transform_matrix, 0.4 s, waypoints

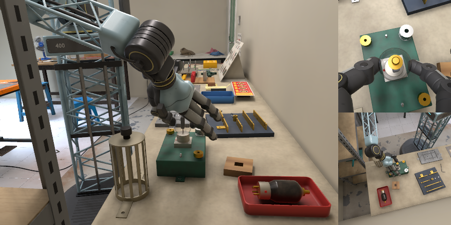R 598 366 124, -52 30 -80, 50 86 0, 40, tips 0 -33 175, 30 96 176, 0 30 177, -30 95 176. Base. Camera 1281 264 380, -95 9 -31, 11 99 -5
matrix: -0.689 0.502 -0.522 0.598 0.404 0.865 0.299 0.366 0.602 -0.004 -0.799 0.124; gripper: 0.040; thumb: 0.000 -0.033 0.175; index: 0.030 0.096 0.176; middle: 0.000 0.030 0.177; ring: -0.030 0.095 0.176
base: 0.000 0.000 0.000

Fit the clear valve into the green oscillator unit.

matrix: -0.691 0.500 -0.523 0.597 0.403 0.866 0.296 0.366 0.601 -0.006 -0.800 0.125; gripper: 0.044; thumb: 0.000 -0.036 0.175; middle: 0.000 0.032 0.177
